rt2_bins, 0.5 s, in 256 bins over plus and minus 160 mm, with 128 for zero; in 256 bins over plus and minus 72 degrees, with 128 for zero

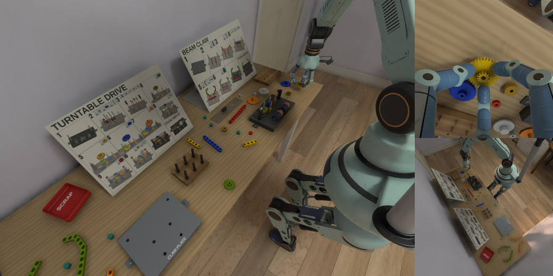R 312 -360 766, 0 1 -100, 5 100 1, 29, tips 0 -21 146, 21 11 146, -20 11 146. Base. Camera 95 562 1355, 46 -46 -76, -76 -65 -6

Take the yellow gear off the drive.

0 128 128 109 128 128 128 229 128 128 128 128 128 128 128 128 128 128 128 128
